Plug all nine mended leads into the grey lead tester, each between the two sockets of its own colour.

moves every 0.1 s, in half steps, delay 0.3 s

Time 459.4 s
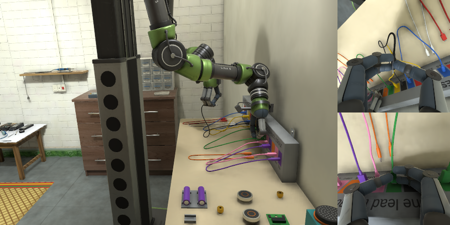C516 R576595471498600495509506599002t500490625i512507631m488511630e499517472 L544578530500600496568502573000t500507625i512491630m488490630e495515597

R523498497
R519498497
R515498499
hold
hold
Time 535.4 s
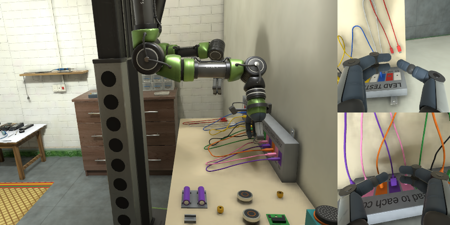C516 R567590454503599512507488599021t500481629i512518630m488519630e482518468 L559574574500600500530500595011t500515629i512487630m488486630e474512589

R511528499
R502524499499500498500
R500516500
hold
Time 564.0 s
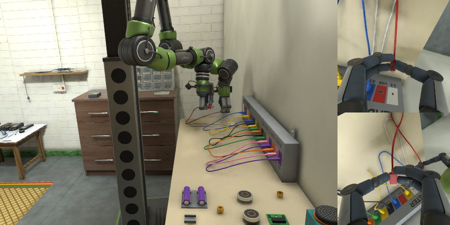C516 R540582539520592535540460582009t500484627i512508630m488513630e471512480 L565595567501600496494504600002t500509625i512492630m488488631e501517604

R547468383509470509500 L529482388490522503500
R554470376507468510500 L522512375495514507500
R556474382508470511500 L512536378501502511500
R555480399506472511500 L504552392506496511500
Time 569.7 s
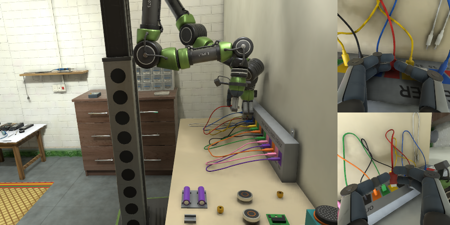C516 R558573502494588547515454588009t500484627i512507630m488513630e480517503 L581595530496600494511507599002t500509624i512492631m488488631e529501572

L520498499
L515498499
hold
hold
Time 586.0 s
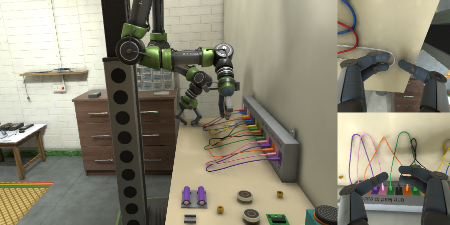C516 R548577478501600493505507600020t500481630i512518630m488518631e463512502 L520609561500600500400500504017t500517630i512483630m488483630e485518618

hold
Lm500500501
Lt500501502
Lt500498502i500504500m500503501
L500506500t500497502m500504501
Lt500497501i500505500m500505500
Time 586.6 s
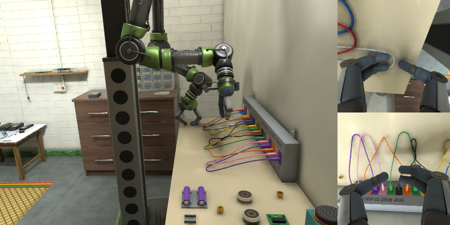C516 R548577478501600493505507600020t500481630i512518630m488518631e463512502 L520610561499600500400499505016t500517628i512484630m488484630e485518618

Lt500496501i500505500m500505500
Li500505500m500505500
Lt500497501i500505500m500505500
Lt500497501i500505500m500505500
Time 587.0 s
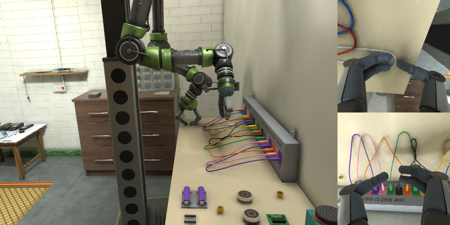C516 R548577478501600493505506600020t500481630i512518630m488518631e463512502 L519610561499600500400499505009t500514628i512488630m488488630e485518618

Lt500497501i500505500m500505500
Lt500497501i500505500m500505500
Lt500497501i500505500m500505500
Lt500497501i500505500m500505500
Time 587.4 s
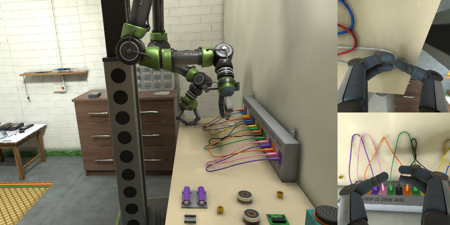C516 R548577478501600493505506600020t500481630i512518630m488518631e463512502 L520610561500600500400500505000t500510628i512493630m488493630e485518618

Lt500497501
Lt500497501
Lt500496501
hold
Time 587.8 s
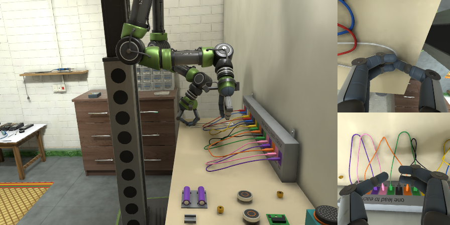C516 R548577478501600493505506600020t500481630i512518630m488518631e463512502 L520610561500600500400500505000t500508628i512497631m488497631e485518618

L501508502t500500501i500501499m500502499
Lt500496497i500506497m500506497
Lt500491493i500509494m500509494
Lt500487491i500511492m500511492
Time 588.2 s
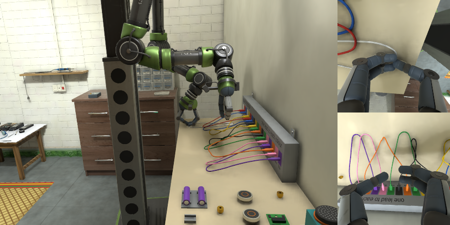C516 R548577478501600493505506600020t500481630i512518630m488518631e463512502 L519610561500600500400500505000t500507629i512497631m488497632e485518618

Lt500488492i500511493
Li500510494m500510494
hold
hold
L499500503
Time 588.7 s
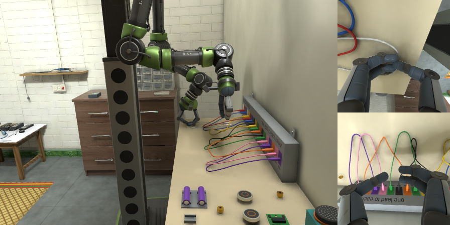C516 R548577478501600493505506600020t500481630i512518630m488518631e463512502 L520610561500600500400500505000t500506628i512499630m488499630e485518618

L499496503
L497488504501494502500
L495484503500488504500
L496484502500484509500
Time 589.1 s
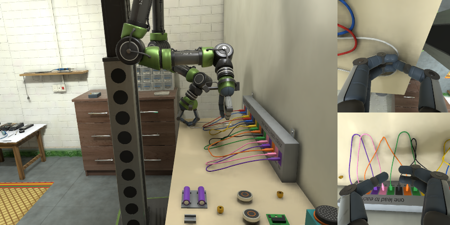C516 R548577478501600493505506600020t500481630i512518630m488518631e463512502 L520610561500600500400500505000t500507628i512499630m488499630e485518618

L496488502500480513500
L496490502501476520500
L497490504501472524500
L497486504502464529500
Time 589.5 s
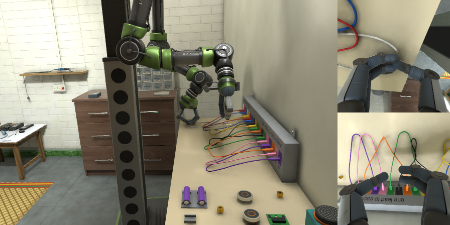C516 R548577478501600493505507600020t500481630i512518630m488518631e463513502 L519608561497600500400497499000t500507628i512499630m488499630e484518618

L494480506500458530500
L491472509500452530500
L488464511501450527500
L482456514503448523500
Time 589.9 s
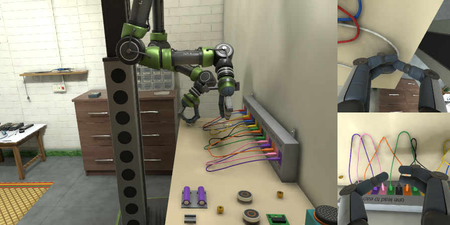C516 R548577478501600493505506600020t500481630i512518630m488518631e463512502 L519606562484599499403484483000t500507628i512499630m488499630e485518616

L479452516508448519500
L480446517508450516500
L478444518510452515500
L480444517510458515500
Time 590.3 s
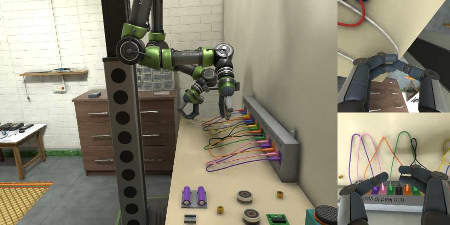C516 R548577478501600493505506600020t500481630i512518630m488518631e463512502 L516600563470595493416471454000t500507628i512499630m488499630e481517618

L480448517509464513500
L484452517506470511500
L486458516505476509500
L490466512503484505500
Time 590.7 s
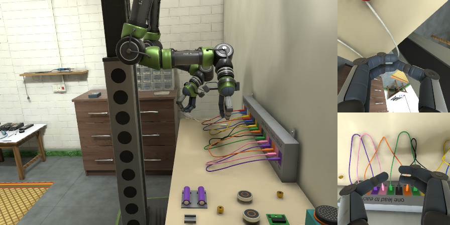C516 R548577478501600493505506600020t500481630i512518630m488518631e463512502 L513592566465593490430468436000t500507628i512499630m488499630e475516620

L493476508502490504500
L496486505
L497494504500496500500
hold
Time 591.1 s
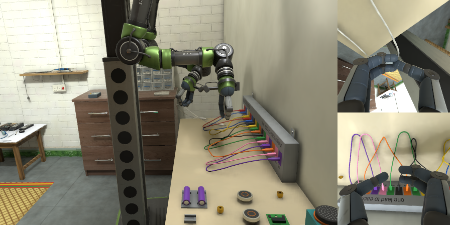C516 R548577478501600493505507600020t500481630i512518630m488518631e463512502 L511586568463592488440466427000t500507628i512499630m488499630e468515622

hold
L500500500500500500500
hold
hold
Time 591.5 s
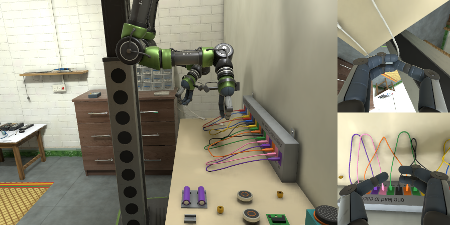C516 R548577478501600493505507600020t500481630i512518630m488518631e463512502 L511584568463592487442466426000t500507628i512499630m488499630e467514622

L498492501501502497500
L499484503503502492500
L501472506504502486500
L502460508506504481500
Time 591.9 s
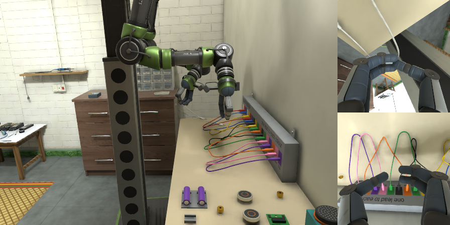C516 R548577478501600493505507600020t500481630i512518630m488518631e463512502 L511584568463592487442466426000t500507628i512499630m488499630e467514622

L504444512508504476500
L506432515508504473500
L511420517507504471500
L517412518507502471500
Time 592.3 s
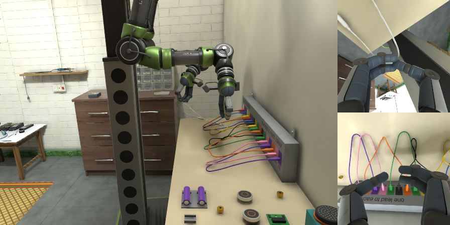C516 R548577478501600493505507600020t500481630i512518630m488518631e463512502 L511580569469595490439472426000t500507628i512499630m488499630e464513624

L525410518508496473500
L532410517508488477500
L539420513507482483500
L541432510504480486500
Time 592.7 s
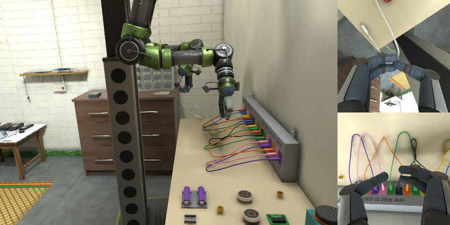C516 R548577478501600493505507600020t500481630i512518630m488518631e463512502 L514568572484599495434485426000t500506628i512499630m488499630e459511628

L540446506504478491500
L536458504503478494500
L528470501503482496500
L519480501501486497500
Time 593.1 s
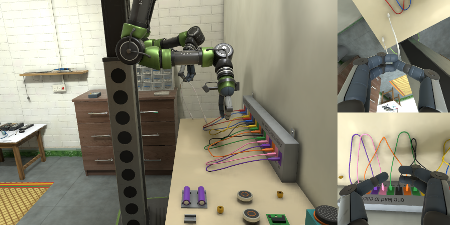C516 R548577478501600493505507600020t500481630i512518630m488518631e463512502 L520556574494600497440494420000t500506628i512499630m488499630e457510629

L512490501
hold
hold
hold
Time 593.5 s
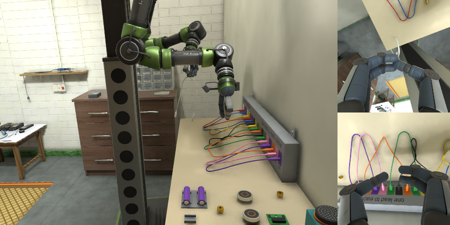C516 R548577478501600493505507600020t500481630i512518630m488518631e463512502 L524551575496600498448496415000t500506628i512499630m488499630e459511626

hold
hold
hold
hold
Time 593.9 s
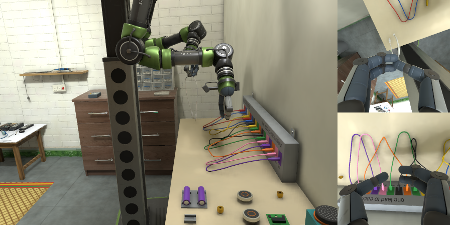C516 R548577478501600493505507600020t500481630i512518630m488518631e463512502 L525551575497600498449497414000t500506628i512499630m488499630e459511626

hold
hold
hold
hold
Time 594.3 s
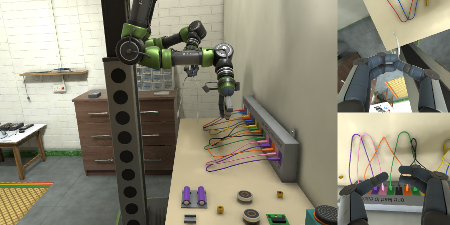C516 R548577478501600493505507600020t500481630i512518630m488518631e463512502 L525551575497600498449497414000t500506628i512499630m488499630e459511626

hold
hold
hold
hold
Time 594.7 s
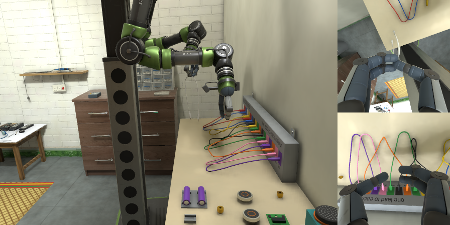C516 R548577478501600493505507600020t500481630i512518630m488518631e463512502 L525551575497600498449497414000t500506628i512499630m488499630e459511626

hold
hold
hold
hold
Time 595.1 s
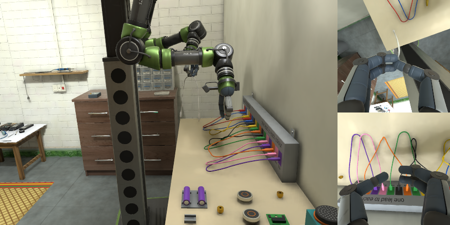C516 R548577478501600493505507600020t500481630i512518630m488518631e463512502 L525551575497600498449497414000t500506628i512499630m488499630e459511626

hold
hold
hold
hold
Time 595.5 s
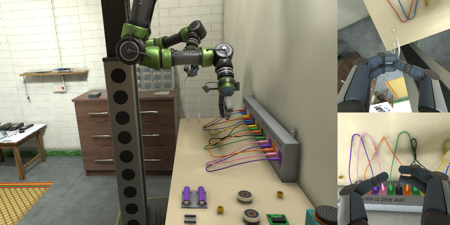C516 R548577478501600493505507600020t500481630i512518630m488518631e463512502 L525551575497600498449497414000t500506628i512499630m488499630e459511626

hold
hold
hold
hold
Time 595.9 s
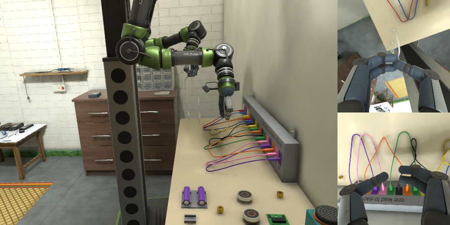C516 R548577478501600493505507600020t500481630i512518630m488518631e463512502 L525551575497600498449497414000t500506628i512499630m488499630e459511626

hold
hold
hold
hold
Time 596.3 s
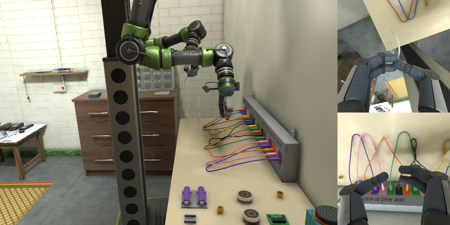C516 R548577478501600493505507600020t500481630i512518630m488518631e463512502 L525551575497600498449497414000t500506628i512499630m488499630e459511626

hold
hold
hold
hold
